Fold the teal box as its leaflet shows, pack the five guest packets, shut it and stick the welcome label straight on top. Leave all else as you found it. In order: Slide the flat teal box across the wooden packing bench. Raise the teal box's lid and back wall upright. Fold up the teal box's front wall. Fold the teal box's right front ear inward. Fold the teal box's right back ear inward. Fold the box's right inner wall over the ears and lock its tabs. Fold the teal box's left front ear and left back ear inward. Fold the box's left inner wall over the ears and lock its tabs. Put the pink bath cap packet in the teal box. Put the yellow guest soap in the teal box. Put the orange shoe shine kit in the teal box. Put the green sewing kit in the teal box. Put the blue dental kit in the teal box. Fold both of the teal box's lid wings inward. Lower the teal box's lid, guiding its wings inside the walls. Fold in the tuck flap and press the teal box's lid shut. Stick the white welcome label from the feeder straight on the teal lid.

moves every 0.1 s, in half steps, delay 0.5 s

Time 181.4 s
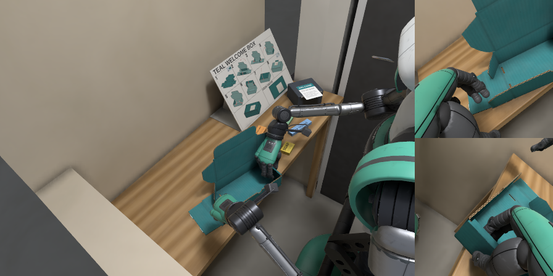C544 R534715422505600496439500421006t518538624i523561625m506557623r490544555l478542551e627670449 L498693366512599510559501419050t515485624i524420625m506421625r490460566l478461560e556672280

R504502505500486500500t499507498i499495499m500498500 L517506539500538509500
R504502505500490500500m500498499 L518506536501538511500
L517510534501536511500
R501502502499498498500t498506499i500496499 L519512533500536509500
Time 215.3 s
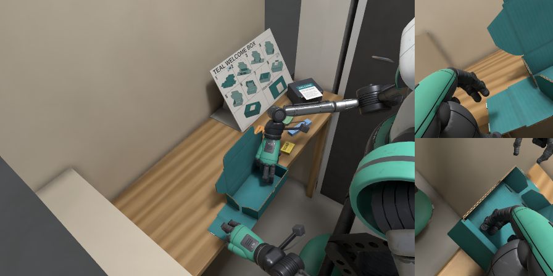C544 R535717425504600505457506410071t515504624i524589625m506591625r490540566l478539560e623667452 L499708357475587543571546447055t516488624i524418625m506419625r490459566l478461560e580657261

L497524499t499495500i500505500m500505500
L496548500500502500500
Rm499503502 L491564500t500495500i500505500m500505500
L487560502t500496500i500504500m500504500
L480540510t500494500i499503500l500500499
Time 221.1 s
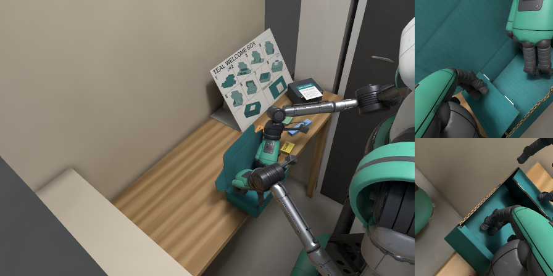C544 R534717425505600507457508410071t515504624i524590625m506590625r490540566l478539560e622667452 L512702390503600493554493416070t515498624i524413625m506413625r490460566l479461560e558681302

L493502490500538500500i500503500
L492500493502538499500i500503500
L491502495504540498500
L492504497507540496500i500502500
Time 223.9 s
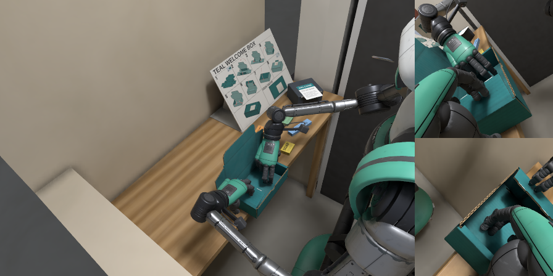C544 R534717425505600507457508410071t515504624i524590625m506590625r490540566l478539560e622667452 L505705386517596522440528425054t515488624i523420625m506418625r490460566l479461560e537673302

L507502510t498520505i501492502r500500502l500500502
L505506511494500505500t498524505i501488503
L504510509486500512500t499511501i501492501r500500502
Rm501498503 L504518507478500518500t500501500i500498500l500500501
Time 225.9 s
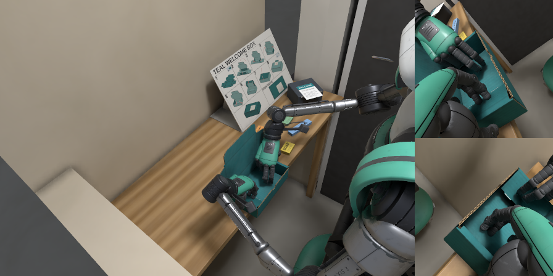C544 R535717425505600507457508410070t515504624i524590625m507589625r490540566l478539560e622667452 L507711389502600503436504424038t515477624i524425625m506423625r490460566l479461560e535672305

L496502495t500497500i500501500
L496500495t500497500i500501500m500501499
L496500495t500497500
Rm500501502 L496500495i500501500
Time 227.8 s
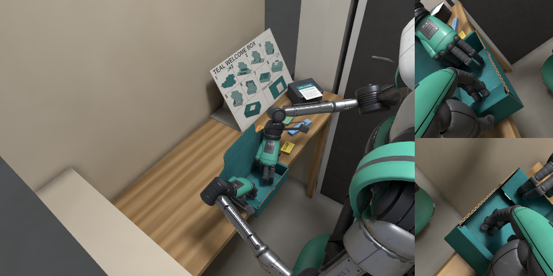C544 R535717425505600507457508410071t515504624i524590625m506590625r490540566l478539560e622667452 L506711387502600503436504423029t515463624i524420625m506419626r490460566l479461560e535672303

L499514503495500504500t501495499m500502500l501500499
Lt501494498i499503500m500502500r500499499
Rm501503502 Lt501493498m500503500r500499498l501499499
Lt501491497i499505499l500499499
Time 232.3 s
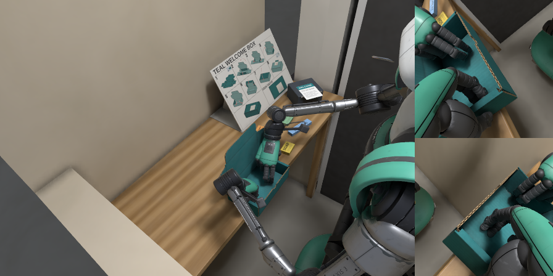C544 R535717425505600507458509410069t515504624i524590625m507586625r490540566l478539560e622667452 L507716388485598490437483424008t515458621i523436624m506436622r490458558l479460553e534672304

Rm500516502 L500494504
L500494504506500495500
Rm500516502 L499494503505500493500i499511496
Rm499517502 L499492503505500493500
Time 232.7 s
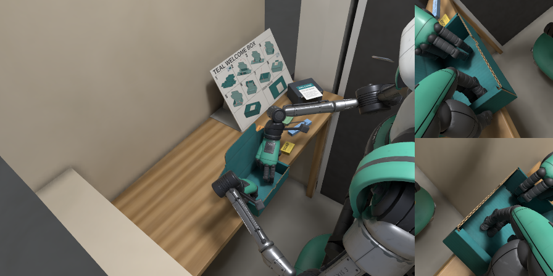C544 R535717425506600507458509410069t515504624i524590625m506587625r490540566l478539560e623667452 L507715388487599493437486424004t515456622i523437623m506437622r490456556l478459551e534672303

L499492503504498494500m499510496
Rm499517502 Lt503469482
Rm499517502
hold
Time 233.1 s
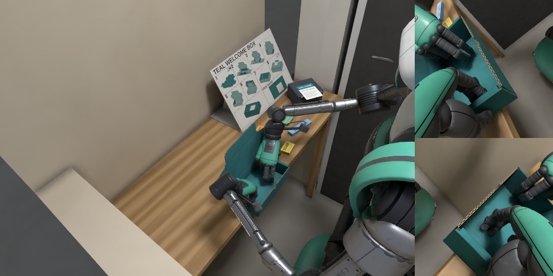C544 R535717425506600507458509410070t515504624i524590625m506588625r490540566l478539560e622667452 L506715388490599495436490424004t516456622i523436624m506437623r490456556l478459551e535672303

hold
Rm499518502 L497492504506500490500t502472484i499509497m500509496
L496490502509500482500t501479490i500505499m500505498
L496488500514500473500t500483492i500503499m500503498
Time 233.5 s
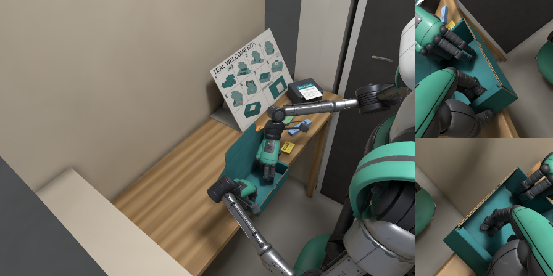C544 R535717425506600507458509410070t515504624i524590625m507588625r490540566l478539560e622667452 L507715387493600497436494423004t515456622i523436624m505437623r490456556l478459551e535672302

L494490501515498471500t500486494i500501500m500501499
Rm499518501 L496498500510498479500t500489495i500499500m501500500
L499504503504500489500t501491496m500501500
L499508503t501490497i500502500m500502500
L500514504t501490497i500502500
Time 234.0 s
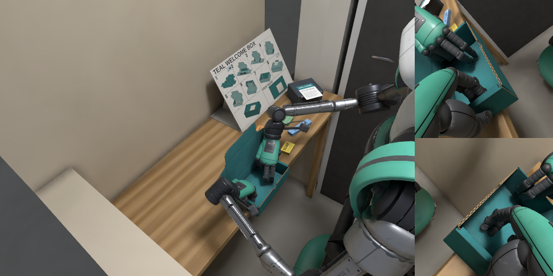C544 R535717425506600507458509410070t515504624i524590625m506589625r490540566l478539560e622667452 L507715387498600500435499424005t515456623i523437624m506437623r490456556l478459551e535672303

L499520503t501490497i500501500
L499524503t500491497m500501500
L499524503496498500500t502491497i499501500
Rm501516501
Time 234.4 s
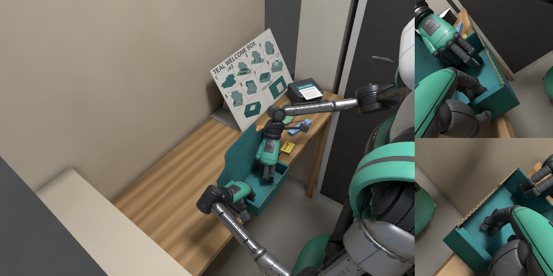C544 R535717425505600507458508410071t515504624i524590625m506590625r490540566l478539560e622667452 L506714387512599507437513424007t514456623i524435624m506435624r490457556l478459551e535672304

hold
hold
Rm501516501
L501522502496500495500t501492497
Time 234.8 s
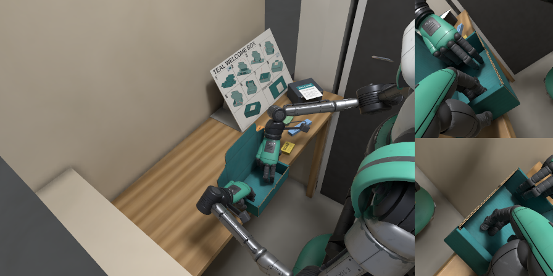C544 R535717425505600507457509410071t515504624i524590625m505591625r490540566l478539560e622667452 L506715388511599508436513424007t514457623i524435625m506436624r490457556l478459551e535672304

Rm502516501 L501524502
L501524502494500496500
L501526502493500499500
L502526504
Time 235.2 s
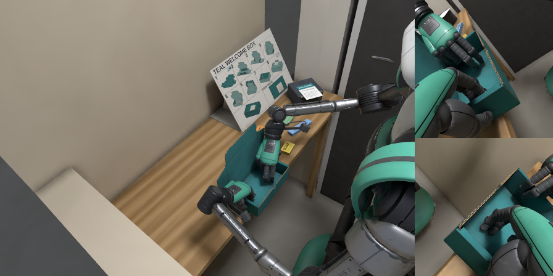C544 R535717425505600507457509410071t515504624i524590625m506591625r490540566l478539560e623667452 L506715388510599508437512424007t515457623i523436625m506436624r490457556l478459551e535672304

hold
L501526502
Rm502515501
hold
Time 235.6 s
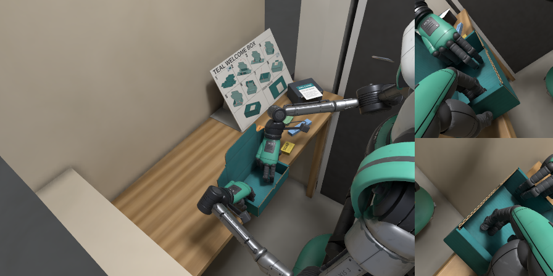C544 R535717425505600507457509410071t515504624i524590625m506591625r490540566l478539560e622667452 L506715388510599508436512424007t515457623i523436625m506436624r490457556l478459551e535672304

hold
R503492496502500495500t500504500i500496500m500499501 L501520502t502484494i500504499m500503499r500500501
R503460496503502496500t500508500m500498500r500500499 L501516502t503476489i499508497m500508497
R500428500502502499500t501518499i499491500m500488498r500500497l501501498 L501510502495500498500i499509497
R501412502499504503500t501527497i499487500m500483497 L500504500t503476488i499511496m500509496
R507420501499514503500t500496500i500501500m500497500r500500501l500500501 L501498497
R513438503499524503500t499488500i501505500l500500502 L502494499497500499500
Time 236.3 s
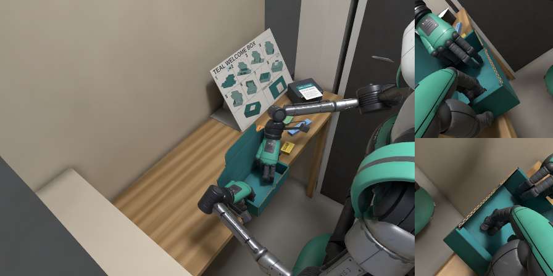C544 R535717425505600507457509410071t515504624i524589625m506591625r490540566l478539560e622667452 L506715388509599508436512424007t515457623i523436625m506436624r490457555l478459551e535672304

R519462506499532503500t498482500 L502494499r500500499
R523482511499536503500t499493500
R524490513498540501500t500499500
R522494514498540501500t500502500 L498500501
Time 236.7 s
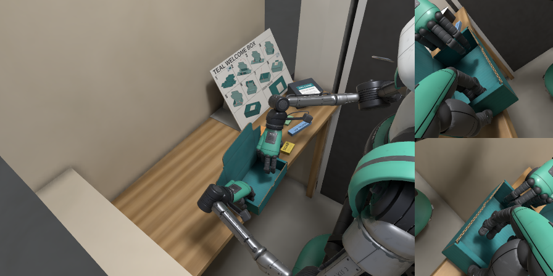C544 R536703425505600507454508411043t516521624i523578625m506580624r490540564l479540558e623665455 L506715388509599507436511424004t516455623i523436624m506436624r490457556l478459551e535672304

R520494513498540501500 L487500511500498500500
R516494514499540503500 L477500520
R512494516499540503500 L471500528500496500500
R509496522500540500500 L469500528500496500500
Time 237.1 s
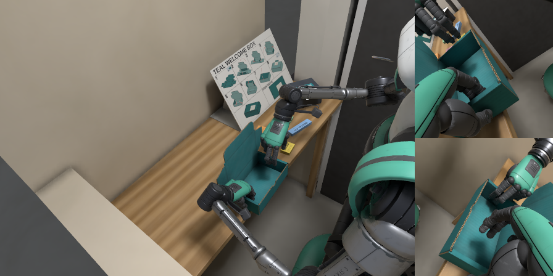C544 R540696426504600505436507424064t515506624i524585625m506585625r490540566l479539560e631664457 L506714388509599506436510424004t516454623i523435624m507436624r490457556l478459551e534672304

R503498525500540500500 L469500528500496500500
R500500527501540502500 L469500527501496502500
R497500526503540501500 L469500528501496502500
R497500526503540501500 L469498527500496500500
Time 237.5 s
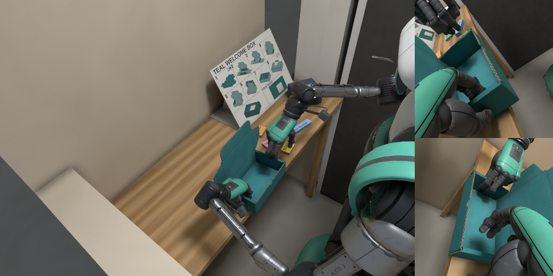C544 R544694429504600503417505445062t515508624i524585625m506585625r490540566l479539560e640664457 L503714390509599506437510423004t516454623i523435624m507435624r490457556l478459551e533672306

R497498526500540500500 L469498528500496500500
R496500529500540500500 L472498525
R496502529503540501500 L482500518501498502500
R496502529503540501500
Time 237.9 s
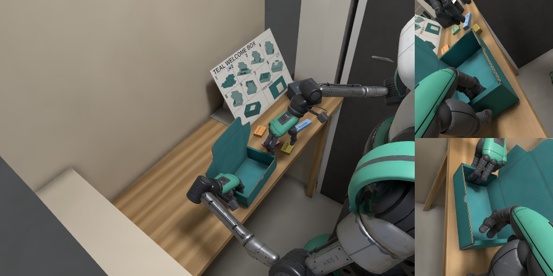C544 R544694434503600501405503470062t515508624i524585625m506585625r490540566l479539560e646664456 L497714396509599506439510421004t516454623i523435624m507435624r490457556l478459551e529670313

R497504526503540501500 L500500500
R497506526500540500500
R497506526501540502500 Lm499511496
R496508529503540501500
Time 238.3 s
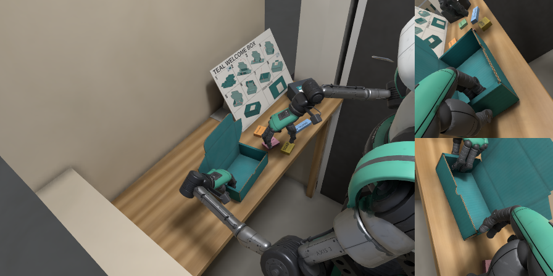C544 R543694440503600501400503498062t515508624i524585625m506585625r490540566l479539560e647665453 L491714401509599506441510420004t516454623i523435624m507435624r490457556l478459551e526667320

R496510529503540501500
R498512528502540499500
R497512526502540499500
R497512526503540501500
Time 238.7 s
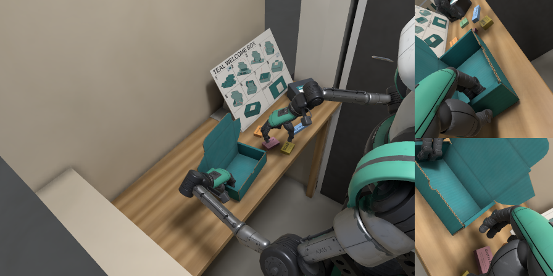C544 R543695445503600500403502526062t515508624i524585625m506585625r490540566l479539560e647668450 L491714402508599506441510420004t516454623i523435624m507435624r490457556l478459551e525667321

R496512529503540501500
R498514528500540500500
R495514527500540500500
R496512524503538501500
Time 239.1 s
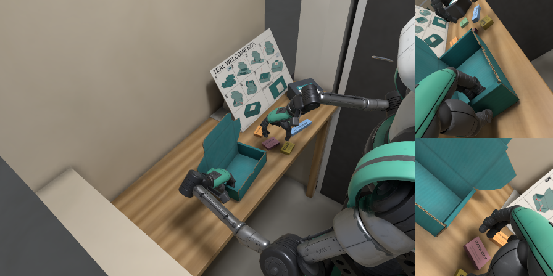C544 R542697451502600500416502555062t515508624i524585625m506585625r490540566l479539560e644672445 L491714402508599506441510420004t516454623i523435624m506435624r490457556l478459551e526667321

R497510521503532501500
R499508516502524499500
R498504510500514500500
hold
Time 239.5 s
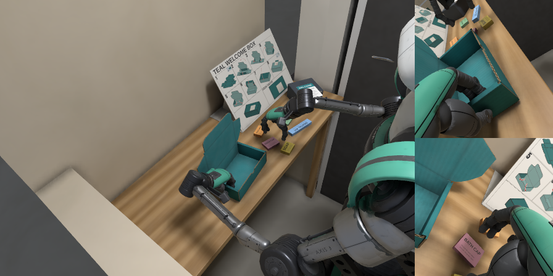C544 R541699456501600500432501574062t515508624i524585625m506585625r490540566l479539560e641674441 L491714402508599506441510420004t516454623i523435624m506436624r490457556l478459551e526667321

hold
hold
hold
hold
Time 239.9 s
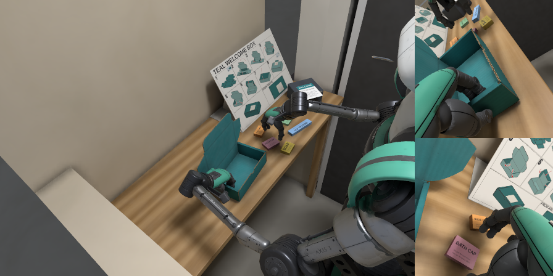C544 R540701460501600500449500586062t515508624i524585625m506585625r490540566l479539560e636676438 L491714402508599506441510420004t516454623i523435624m506436624r490457556l478459551e526667321

L502498499
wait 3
R496526506 L500504500t502488495i499506499m500506498
R492554511500498500500 L500506500t500501500i500501500m500501500
R494568510 L501504502i500499500m500499500
R496560506 Lt500501500i500498500m500498500
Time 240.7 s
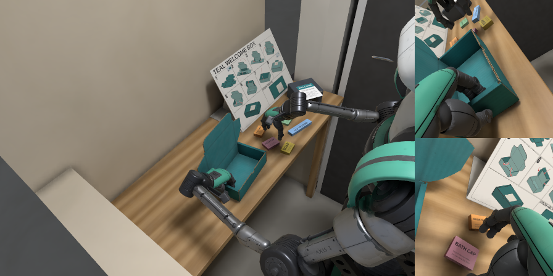C544 R540701461501600500450500586062t515508624i524585625m506585625r490540566l479539560e636677438 L491714402508599506441510420004t516454623i523435624m506436624r490457556l478459551e526667321

R499552503 L503498501t500501500i500497500m500497500
R501544502 L503496501t500502500i500497500m500497500
R502528499 Lt500515500i500491500m500492500r500502504l500500502
L501496502t500518500i500493500r500501504l500501503
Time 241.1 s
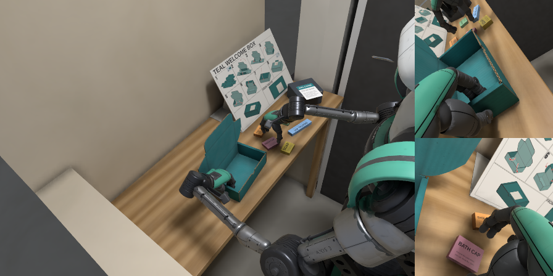C544 R539710462501600500449500586062t515508624i524585625m506585625r490540566l479539560e636677437 L491715402508599506441510420008t515457623i523434625m506435625r490457556l478459551e526667321

Lt500516501i500496501m500496501r500502507l501502506
Li500501501m500501501
Li500503500m500503500r500500504l500500503
Rm500501500 Li500504500m500503500r500500502l500500502
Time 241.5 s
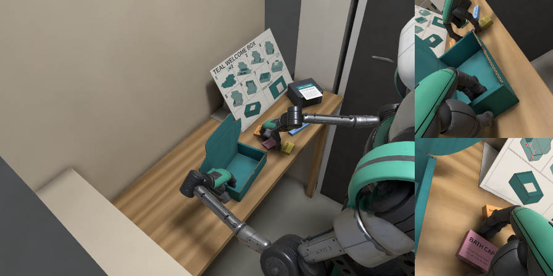C544 R539718463501600500449500586062t515508624i524585625m506585625r490540566l479539560e637677435 L491714402508599506441510420012t515458623i523431625m506432625r490457556l478459551e526667321

Lm500502500r500500502l500500502
Rt500506500i500494500m500495500
hold
Lr500501501
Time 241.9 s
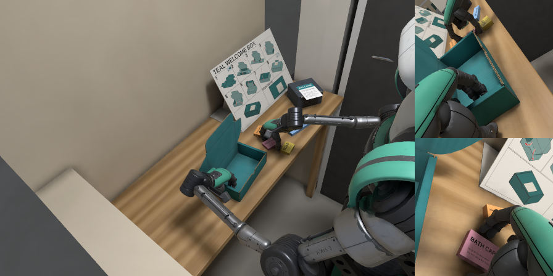C544 R539718463500600501449499586062t515508624i524585625m506585625r490540566l479539560e638678435 L492714402508599506441510420035t515476624i523426626m506427626r490459563l479461557e526667321

Rt500505500i500495500m500495500
Ri500495500m500495500 L500500500
Rt500504500i500495500
Rt500503500i500495500m500495500
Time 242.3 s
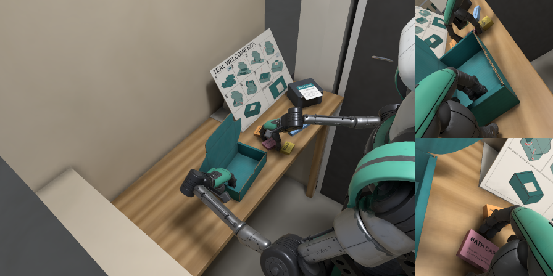C544 R539718463500600501449499586059t515510624i524585625m506584625r490540566l479539560e638678435 L492714402508599506441510420033t515476624i523429626m506429625r490459565l478461559e526667321

Rt500504500i500495500m500496500
Rm500496500
Rt500504500i499500500m500496500
Rt501500500i499499500m500500501
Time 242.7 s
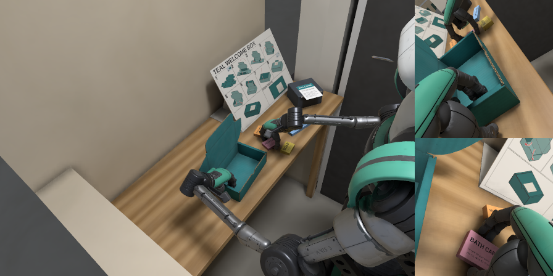C544 R539718463500600501449499586049t515516624i524583625m506577625r490540566l479539560e638678435 L492714402508599506441510420033t515476624i523429626m506429625r490460566l478461559e526667321

R502506499t501507499i499496500m500497499r500500499l500500499
Rt501514497i499492499m500494498r500500497l500500497
Rt501518496i499490499m500492497l501500497
R502490499i499490499m500491497r500500497 L500484500
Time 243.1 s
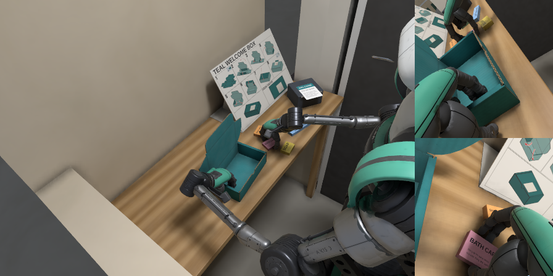C544 R539718463500600501449499586045t515518624i524582625m506573625r490540566l479539560e638678435 L492714402508599506441510420033t515476624i523429626m506429625r490460566l478461559e526667321

R502462499t500516497i500493500m500488497r500500497l501501498 L500454500
R492432493500498500500t499516497i500496500m500487497l501500498 L500424500
R480418477500494500500r500500497l500500498 L500408500
R463422456500488500500r500500497l500500498 L499416494499492498500
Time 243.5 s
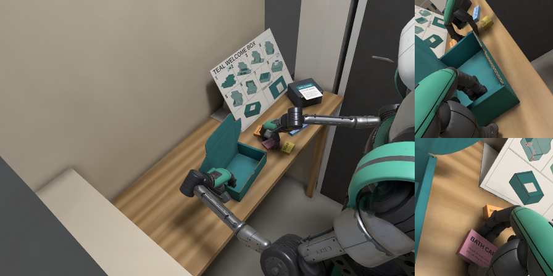C544 R539718463500600501449499586040t516521624i523579625m506573625r490540564l478539558e638678435 L492714402508599506441510420033t515476624i523429626m506429625r490460566l478461559e526667321

R448432439499482498500 L493442481496478497500
R436448424499478498500r500501497l500501498 L489468472496466497500
R430464416500478500500e430496490 L484482468496460497500e522516463
R427480411500476500500 L486488467496458497500
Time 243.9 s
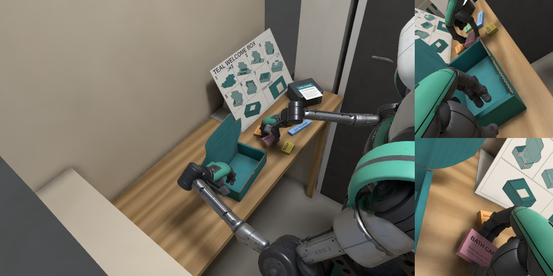C544 R537708461500600501447500585037t516522624i523575625m507573625r490540561l479540555e635677436 L492701402508599506441510420033t515476624i523429626m506429625r490460566l478461559e524666320

R426494409498474501500m499487496r500501499l500501498e436488492 L487492469495458498500
R426500409498474501500e434478510 L486492471495460498500
R427502411498476501500e434472515 L484492472497460499500
R431504418498478501500t499516496r499501499e437478495 L484492472497458499500
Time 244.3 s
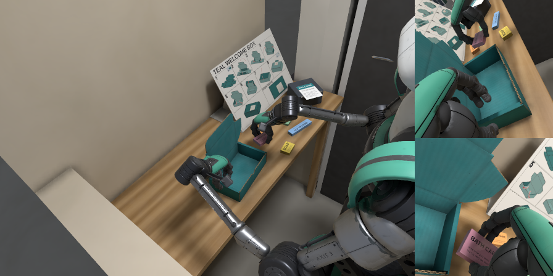C544 R526697447501600501436500577037t515522624i523575625m507573625r490541558l479541553e622677435 L490692398508599506458509410033t515476624i523429626m506429625r490460566l478461559e525667314

R440504427498480501500e446484477 L484492472496458497500
R458502447498486501500 L485492474498460496500
R480500472499492503500 L484494477498460496500
L484494477498460496500
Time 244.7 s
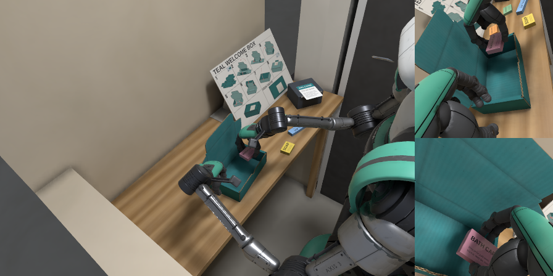C544 R513696431501600501425500567037t515522624i523575625m506573625r490542557l478542551e612675434 L487691392508600506482507402033t515476624i523429626m506429625r490460566l478461559e528669308

L484494477498458496500
L482494478498458496500
L482494478498460496500
L482494478498460496500
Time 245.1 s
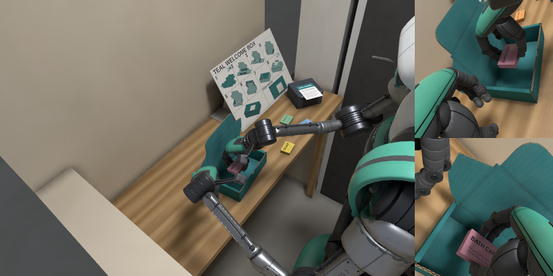C544 R502697418502600501418501557037t515522624i523575625m506573625r490542556l478542551e601671432 L484689387508599507511506401033t515476624i523429626m506429625r490460566l478461559e533671303

L482494478498460496500
L483494479498458496500
L485494478498458496500
L486494480498464496500
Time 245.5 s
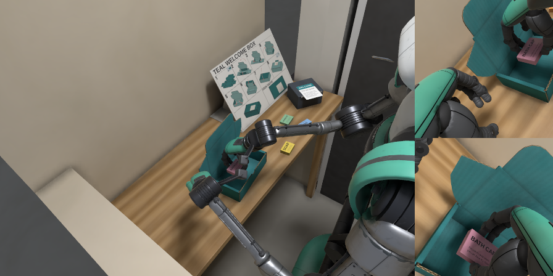C544 R502697418501600501418500557037t515522624i523575625m506573625r490542556l478542551e600671431 L480688382509599508540504408033t515476624i523429626m506429625r490460566l478461559e537672299

L488496484499472498500e512508510
L493498490499480498500
Rt498516497i501497500r500501500 L497500495
hold
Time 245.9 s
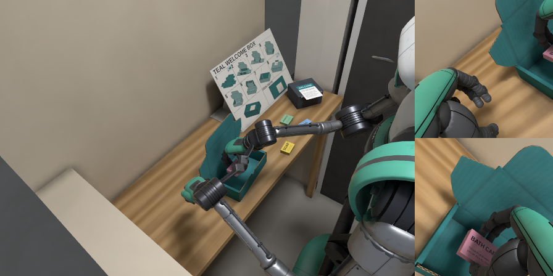C544 R502697418500600501418500557037t515522624i523575625m506573625r490542556l478542551e601671431 L477687378509599510564502423033t515476624i523429626m506429625r490460566l478461559e540673298

hold
hold
R495522504
R491546509
